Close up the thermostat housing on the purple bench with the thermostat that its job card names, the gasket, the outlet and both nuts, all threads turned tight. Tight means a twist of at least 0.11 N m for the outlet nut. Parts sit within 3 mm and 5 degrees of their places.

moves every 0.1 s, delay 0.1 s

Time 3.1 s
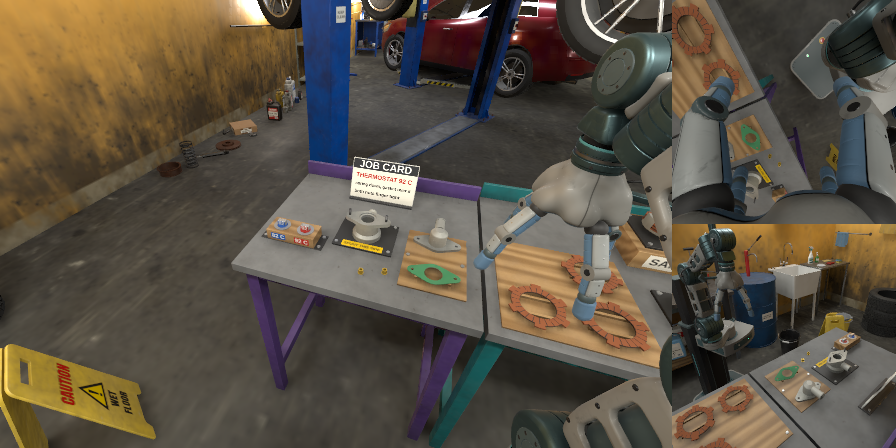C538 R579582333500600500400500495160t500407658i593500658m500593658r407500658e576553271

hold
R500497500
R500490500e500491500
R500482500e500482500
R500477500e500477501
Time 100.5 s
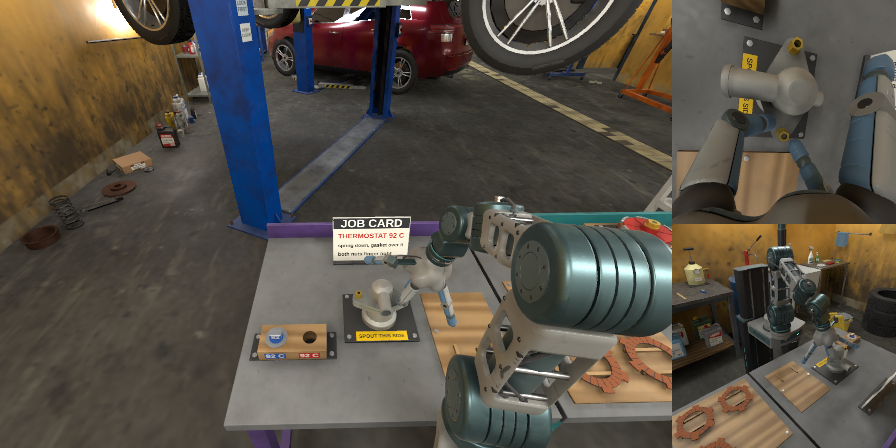C538 R543648371475596514549500587031t500471659i622500640m500522657r377500639e557553297

R500500502500449501500t500506499
R501500501500463503500t500507499i501500499
R501501501500483502500
Rt500502499
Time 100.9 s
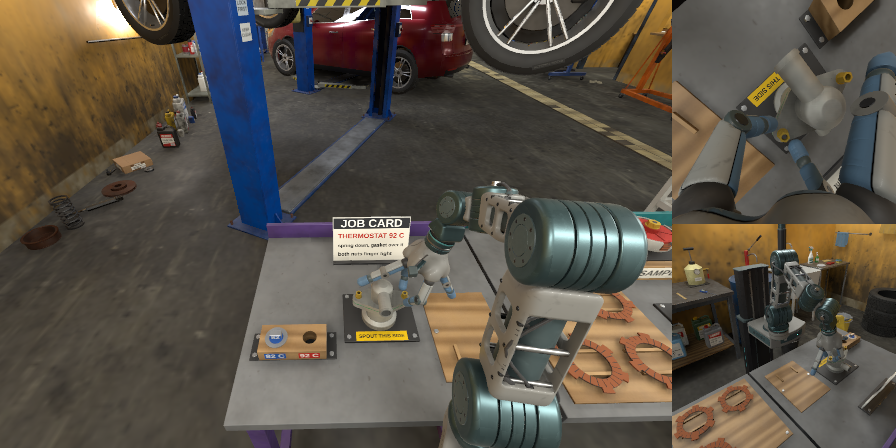C538 R543649372471596497489500599026t500476658i624500639m500522657r376500639e561554310

R500500500500500500500
hold
Rt500501500
R500500500500501500500t500502499m500497499
Rt500506498i498500502m500492497r502500502
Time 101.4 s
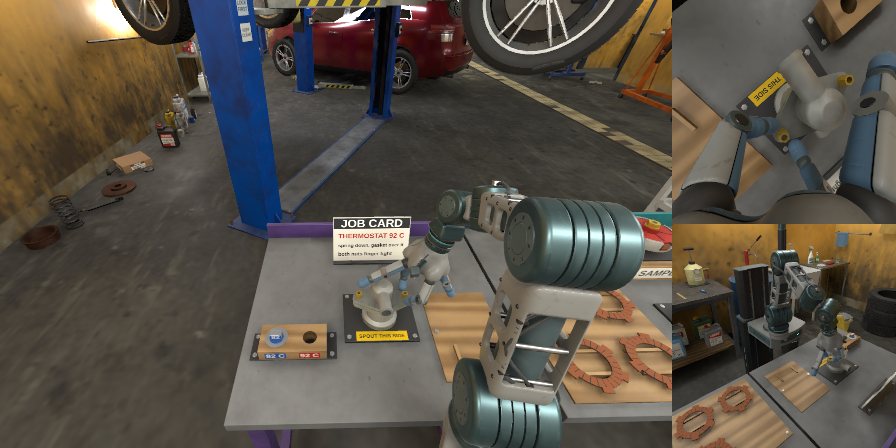C538 R543649372471596497488500599025t500478657i624500638m500522657r376500639e562555311

R500500500500501500500t500504500i500500499m500496500r500500499
Rm500498501
R500500500500501500500t500502501m500499502
Rt500504500m500497501
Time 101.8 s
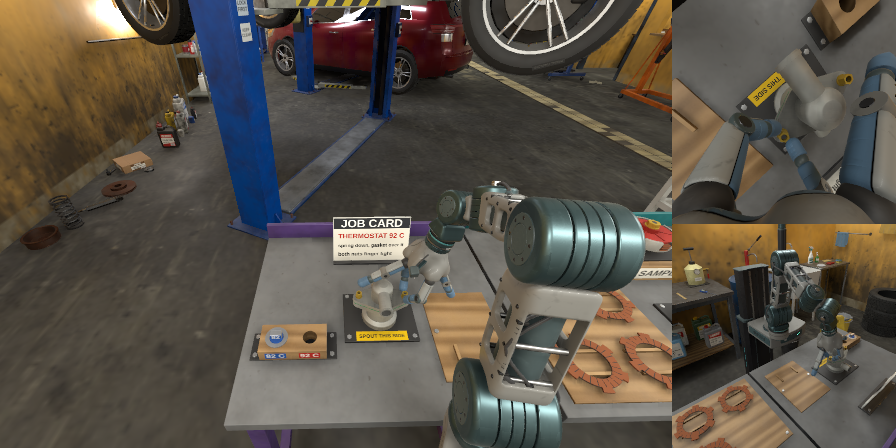C538 R543649372471596497489500599016t500482657i623500639m500517656r377500639e562555311

Rt500504500m500496500
Rt500504500m500495500
Rt500501500m500499500
Rt500511494i498500502m500483490r502500501
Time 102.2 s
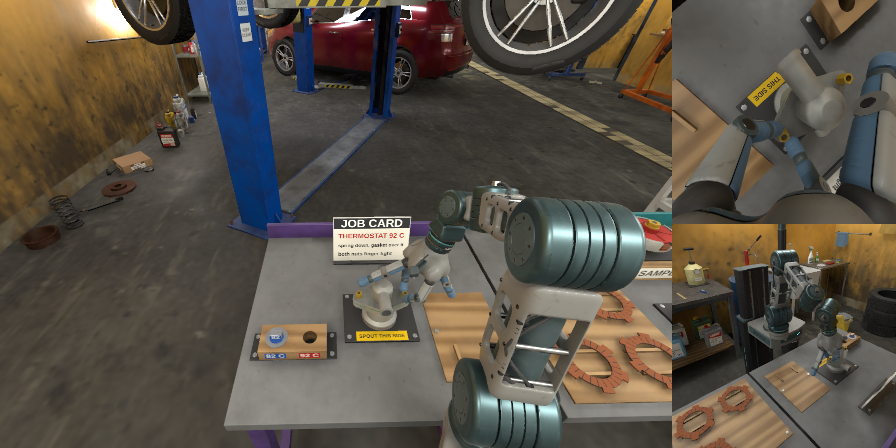C538 R543649372471596497490500599010t500486658i624500638m500515658r376500638e562555311

Rt500521486i495500504m500468477r505500504
Rt500527481i493500506m500461468r507500506
R500500499500510498500i493500506r507500505
R499501499500525496500i493500505r507500505
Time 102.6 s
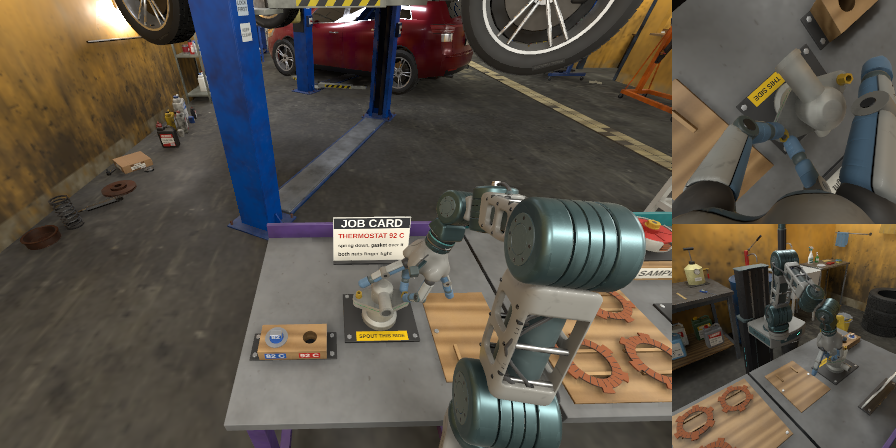C538 R543649372471596498491500600006t500488656i619500643m500513657r381500643e562555311

R499502498500534497500i493500505r507500505e494496480
R500502498500536501500i493500505r507500505
R500503499501534504500i493500505r507500505
R500503499502531505500t500524484i493500505m500461469r507500504
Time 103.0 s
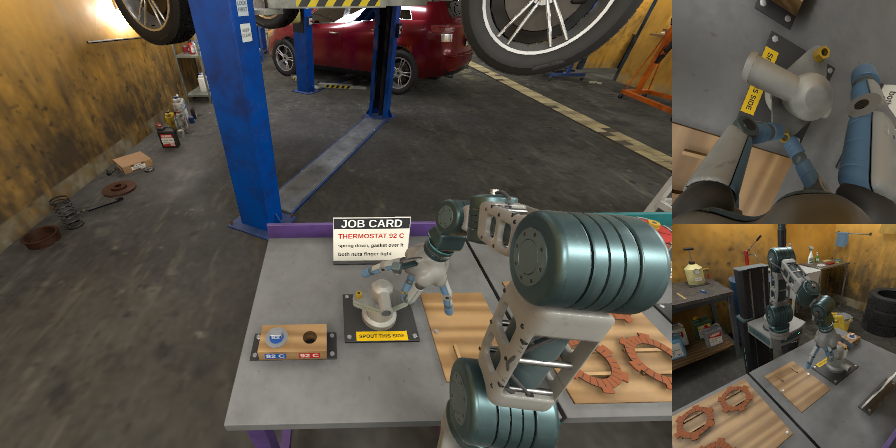C538 R543649372475596511538499593006t500488656i611500649m500513657r390500649e559553303

R500502499502527504500r507500504
R500502499502525503500i498500501m500461468r508500504
R500503499502522503500i502500499r507500504
R501503499501518503500
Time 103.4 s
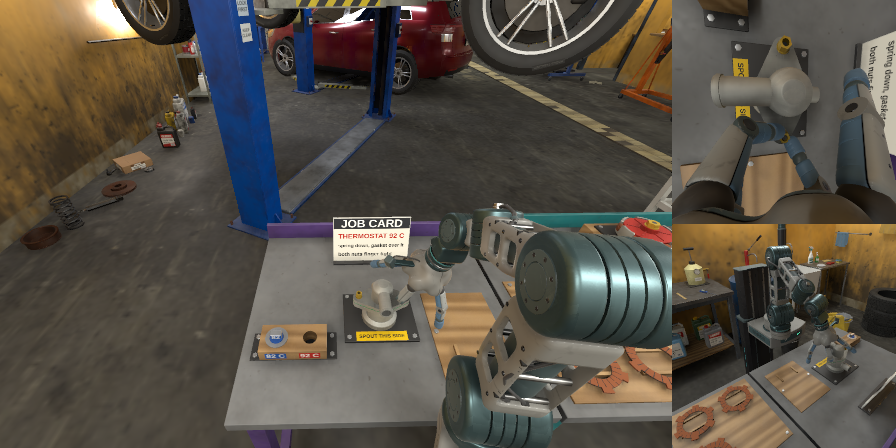C538 R543649371476594524570499571006t500489655i605500653m500514657r398500654e557553295

R500502500501515502500i500500499m500460467r503500502
R500502500501513501500t500523485i501500499r502500501
R500502501500508501500i500500499
Ri496500502m500459466
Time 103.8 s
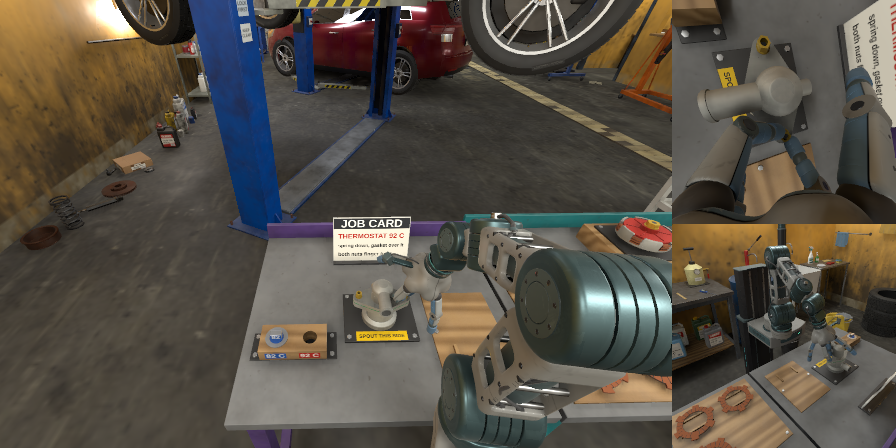C538 R543649371480593531583500556006t500489655i607500651m500514657r402500656e554553289

R500502502500501500500i494500503
Ri493500504
Rt500522486i494500503m500461468
Rt500511494i499500500m500479487
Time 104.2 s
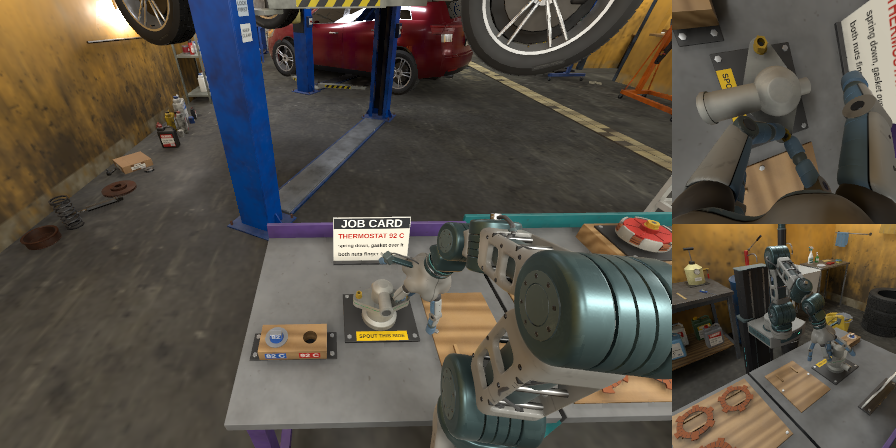C538 R543649371480593531584500555006t500489655i601500654m500514657r403500656e554553289

Rt500499500i504500498m500501500
Rt500498500m500502500
Rt500496500m500504500
Rt500493501i508500495m500506500r491500495
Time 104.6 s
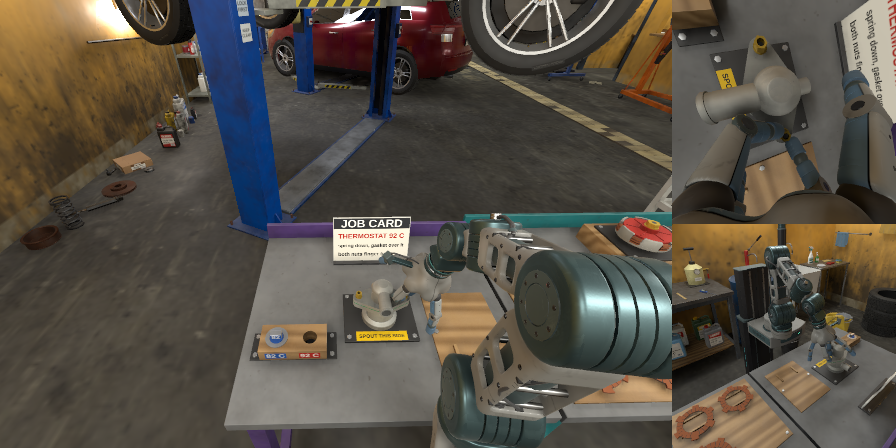C538 R543649371480593531584500554010t500487655i603500653m500516658r403500656e554553289

Rt500490502i513500491m500506500r483500491
R499502501t500489503i514500490m500504500r480500487
Rt500490503i512500491r485500489
R498501500498487498500t500490504i508500494r491500493
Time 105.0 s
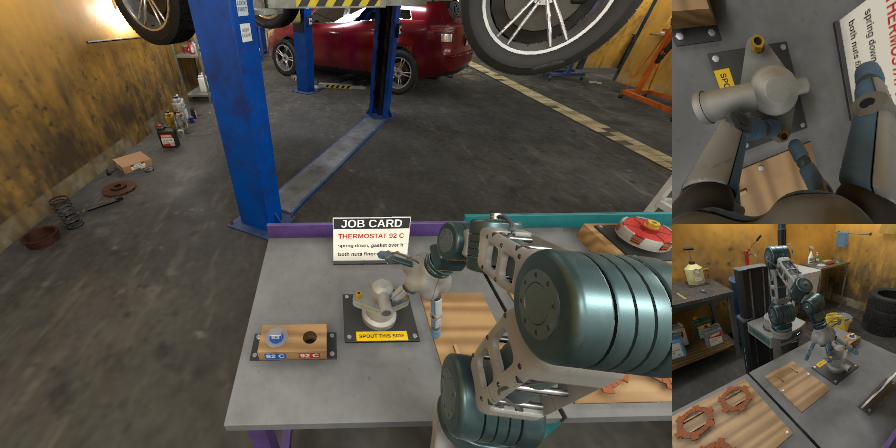C538 R543649371480593531584500554022t500481655i616500644m500522658r386500646e554553289

R499499501496467496500i506500495r494500494
R500499503494454494500t500493503r495500495
R500501503495450493500i502500498
R499501502497450496500t500498501
